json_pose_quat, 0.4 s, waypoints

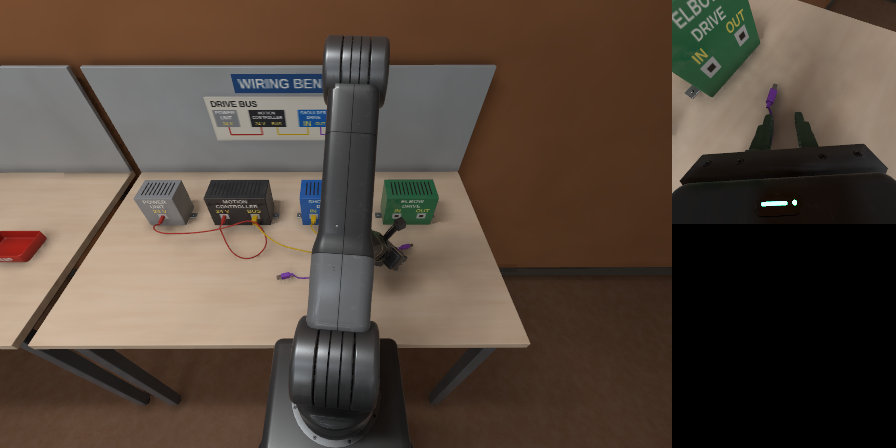R 454 -184 40, 40 -55 -73, -80 -59 0, 30. Base. Head 0 48. Camera -89 0 777, 67 0 -74, 0 -100 0
{"arm": {"position": [0.454, -0.184, 0.040], "rotation": [0.165, 0.831, -0.419, 0.326], "gripper": 0.030}, "base": [0.000, 0.000, 0.000], "head": [-0.001, 0.837]}

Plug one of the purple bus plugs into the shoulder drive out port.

{"arm": {"position": [0.454, -0.184, 0.042], "rotation": [0.164, 0.833, -0.415, 0.326]}}
